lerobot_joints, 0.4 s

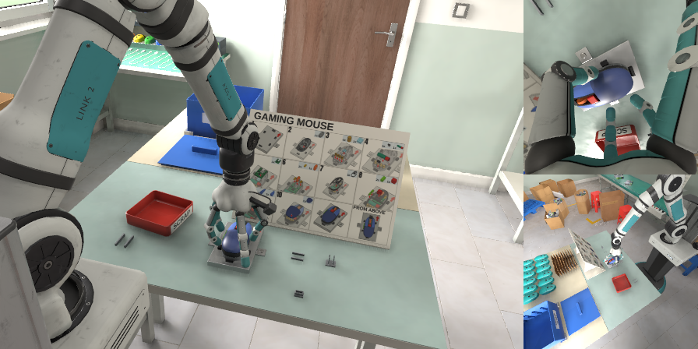R joints 20 28 119 -1 34 -118, 487 -155 60, -1 -1 -100, -16 99 -1, 69, tips 0 -43 147, 113 -37 129, 25 34 147, -25 35 147, -112 -36 130. Torso joints 686. Base. Camera -242 -345 659, 85 16 -50, 22 -97 7
{"j1.pos": 19.6, "j2.pos": 27.6, "j3.pos": 118.8, "j4.pos": -1.3, "j5.pos": 33.9, "j6.pos": -117.9, "grip.pos": 44, "thumb_x.pos": 0.0, "thumb_y.pos": -42.7, "thumb_z.pos": 146.7, "index_x.pos": 112.6, "index_y.pos": -36.5, "index_z.pos": 129.1, "middle_x.pos": 25.2, "middle_y.pos": 34.4, "middle_z.pos": 147.0, "ring_x.pos": -25.2, "ring_y.pos": 34.6, "ring_z.pos": 146.9, "little_x.pos": -112.1, "little_y.pos": -36.4, "little_z.pos": 129.5, "t1.pos": 685.6, "forward.pos": 0.0, "left.pos": 0.0, "turn_left.pos": 0.0}

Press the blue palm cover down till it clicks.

{"j1.pos": 15.4, "j2.pos": 23.2, "j3.pos": 122.9, "j4.pos": -1.2, "j5.pos": 34.4, "j6.pos": -113.7, "grip.pos": 44, "thumb_x.pos": 0.0, "thumb_y.pos": -43.5, "thumb_z.pos": 146.8, "index_x.pos": 112.1, "index_y.pos": -36.0, "index_z.pos": 129.3, "middle_x.pos": 25.1, "middle_y.pos": 34.5, "middle_z.pos": 147.0, "ring_x.pos": -25.1, "ring_y.pos": 34.5, "ring_z.pos": 146.9, "little_x.pos": -112.4, "little_y.pos": -36.7, "little_z.pos": 129.1, "t1.pos": 685.6, "forward.pos": 0.0, "left.pos": -0.2, "turn_left.pos": 0.0}
